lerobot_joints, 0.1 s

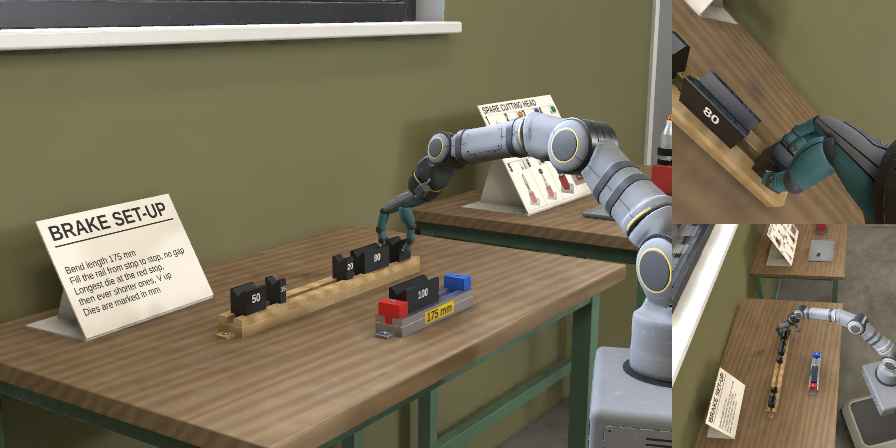R joints 48 48 13 56 4 42 -23, 558 -373 919, 0 0 -100, 93 -36 0, 33, tips 13 16 104, 18 62 106, 4 62 105. Torso joints 475. Base. Camera 158 1528 1358, 26 -94 -20, -96 -26 0
{"j1.pos": 47.7, "j2.pos": 48.4, "j3.pos": 12.6, "j4.pos": 55.5, "j5.pos": 4.4, "j6.pos": 42.0, "j7.pos": -23.2, "grip.pos": 41, "thumb_x.pos": 12.9, "thumb_y.pos": 16.1, "thumb_z.pos": 104.4, "index_x.pos": 17.8, "index_y.pos": 61.7, "index_z.pos": 105.7, "middle_x.pos": 3.6, "middle_y.pos": 61.8, "middle_z.pos": 105.3, "t1.pos": 474.7, "forward.pos": 0.0, "left.pos": 0.0, "turn_left.pos": 0.0}

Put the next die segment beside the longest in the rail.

{"j1.pos": 47.8, "j2.pos": 48.4, "j3.pos": 12.7, "j4.pos": 55.9, "j5.pos": 4.4, "j6.pos": 41.6, "j7.pos": -23.3, "grip.pos": 32, "thumb_x.pos": 12.9, "thumb_y.pos": 15.4, "thumb_z.pos": 104.5, "index_x.pos": 17.8, "index_y.pos": 53.6, "index_z.pos": 105.8, "middle_x.pos": 3.7, "middle_y.pos": 56.1, "middle_z.pos": 105.3, "t1.pos": 474.7, "forward.pos": 0.3, "left.pos": 0.1, "turn_left.pos": 0.0}
